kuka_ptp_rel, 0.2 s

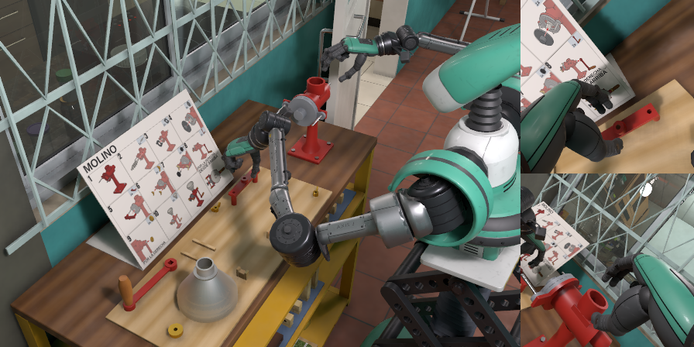R joints 63 80 -41 124 92 -31 2, 516 -178 284, 46 39 -80, 61 52 60, 50, tips 15 15 124, 24 79 125, 6 80 125, -10 40 66, -21 39 59. L joints 66 36 -54 98 36 -87 54, 597 144 88, -1 0 -100, -99 -13 1, 48, tips 15 -16 124, 23 -79 125, 6 -78 125, -10 -40 66, -21 -39 59. Torso joints 240. Base. Camera -166 1081 1024, 47 -63 -62, -80 -60 0

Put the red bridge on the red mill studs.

R: PTP_REL {A1 0.04, A2 0.10, A3 0.07, A4 0.06, A5 0.09, A6 -0.01, A7 0.01}
R: GRIP(50.0)
L: PTP_REL {A1 -0.73, A2 0.84, A3 -1.77, A4 0.26, A5 -0.93, A6 2.42, A7 1.44}
L: GRIP(48.4)
